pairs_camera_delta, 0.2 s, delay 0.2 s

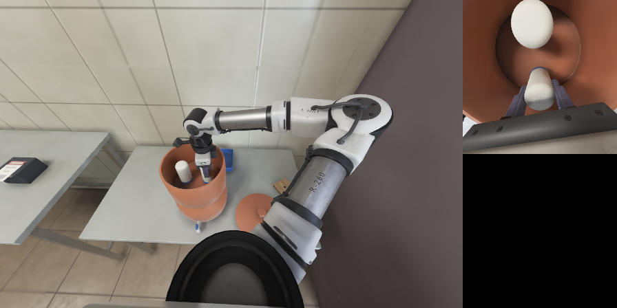R -97 59 609, 0 67 75, -10 -74 66, 47. Base. Head 2 48. Camera 782, 0 -67 -74

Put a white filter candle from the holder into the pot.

position x=+0 y=+1 z=+1 rotation rx=+0.0 ry=+0.7 rz=+0.7 grip=+13 | base forward=+0 left=+0 turn_left=+0.0
